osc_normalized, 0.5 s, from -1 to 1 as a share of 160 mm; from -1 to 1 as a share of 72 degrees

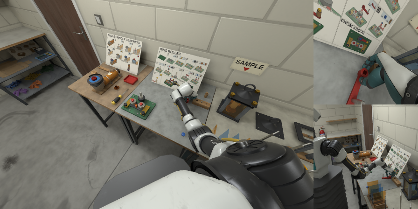R 501 -474 27, 0 0 -100, 34 -94 0, 30, tips 15 24 125, 24 68 126, 6 69 125, -10 40 66, -22 39 59. Base. Head -22 52. Camera 61 -33 701, 57 -23 -79, -38 -93 0

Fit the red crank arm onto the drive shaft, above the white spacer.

[0.000, 0.004, -0.009, 0.000, 0.000, 0.000, 0.83, 0.007, 0.122, -0.039, -0.008, -0.063, -0.019, -0.006, -0.058, -0.022, 0.000, 0.000, -0.017, 0.006, -0.001, -0.009, 0.000, 0.000, 0.000, 0.000, 0.000]
